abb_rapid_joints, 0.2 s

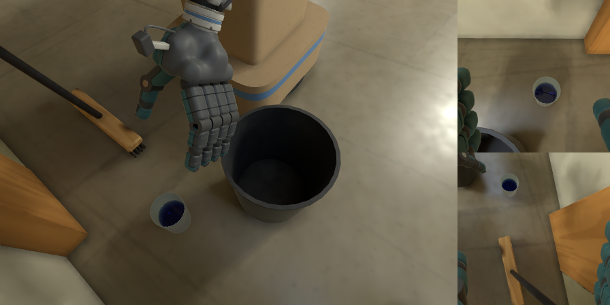R joints 47 2 88 21 -106 33, 650 -61 711, 24 31 -92, 96 -22 18, 156, tips 0 -96 181, 43 93 184, 14 93 184, -14 93 184, -43 93 184. L joints 7 7 87 2 -49 95, 582 285 443, 62 4 -78, 4 -100 -2, 144, tips 0 86 180, 43 -83 184, 14 -83 184, -14 -83 184, -43 -83 184. Torso joints 307. Camera 706 548 833, -33 -34 -88, -63 77 -7
T_ROB_R: MoveAbsJ [46.6,2.4,88.3,21.0,-106.2,32.9], vmax, fine, tool0;
T_ROB_R: g_MoveTo 156.4;
T_ROB_R: Set_thumb [0.0,-95.8,180.6];
T_ROB_R: Set_index [42.7,92.9,183.7];
T_ROB_R: Set_middle [14.2,92.9,183.7];
T_ROB_R: Set_ring [-14.2,92.9,183.7];
T_ROB_R: Set_little [-42.7,92.9,183.7];
T_ROB_L: MoveAbsJ [7.3,6.6,87.5,1.9,-48.9,95.2], vmax, fine, tool0;
T_ROB_L: g_MoveTo 143.8;
T_ROB_L: Set_thumb [0.0,86.4,180.4];
T_ROB_L: Set_index [42.7,-83.2,183.6];
T_ROB_L: Set_middle [14.2,-83.2,183.6];
T_ROB_L: Set_ring [-14.2,-83.2,183.6];
T_ROB_L: Set_little [-42.7,-83.2,183.6];
Set_torso [307.4];

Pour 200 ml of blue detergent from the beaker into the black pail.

T_ROB_R: MoveAbsJ [46.6,1.9,88.8,20.4,-105.8,32.3], vmax, fine, tool0;
T_ROB_L: MoveAbsJ [14.2,5.4,78.5,1.2,-48.1,96.2], vmax, fine, tool0;
T_ROB_L: g_MoveTo 144.4;
T_ROB_L: Set_thumb [0.0,86.2,179.9];
T_ROB_L: Set_index [42.7,-83.7,183.5];
T_ROB_L: Set_middle [14.2,-83.7,183.5];
T_ROB_L: Set_ring [-14.2,-83.7,183.5];
T_ROB_L: Set_little [-42.7,-83.7,183.5];
